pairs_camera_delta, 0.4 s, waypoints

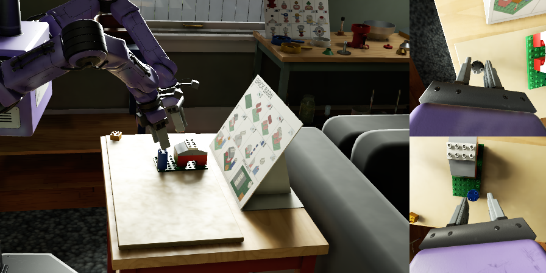R -131 14 1701, 21 82 53, 48 38 -79, 43. L -81 -36 1961, 27 90 34, -16 39 -90, 31. Base. Camera 837, 7 -91 -41

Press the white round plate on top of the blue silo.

R: position x=-30 y=+25 z=-121 rotation rx=+0.7 ry=+0.4 rz=-0.7 grip=+7 | L: position x=-19 y=+7 z=-121 rotation rx=-0.2 ry=+2.8 rz=+1.2 grip=-13 | base forward=+0 left=+0 turn_left=+0.0
